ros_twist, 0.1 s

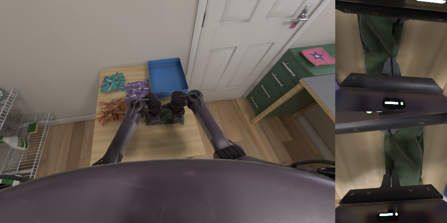R 465 -58 788, 0 3 -100, 99 12 0, 4. L 458 49 788, 0 -3 -100, -99 -11 0, 4. Base. Camera 121 -3 1509, 49 -2 -87, -4 -100 0

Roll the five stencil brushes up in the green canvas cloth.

right_twist: {linear: {x: -0.022, y: -0.005, z: 0.001}, angular: {x: 0.00, y: 0.00, z: 0.00}}
right_gripper: {position: 0.007}
left_twist: {linear: {x: -0.021, y: -0.004, z: 0.000}, angular: {x: 0.00, y: 0.00, z: 0.00}}
left_gripper: {position: 0.007}
cmd_vel: {linear: {x: 0.000, y: 0.000}, angular: {z: 0.00}}
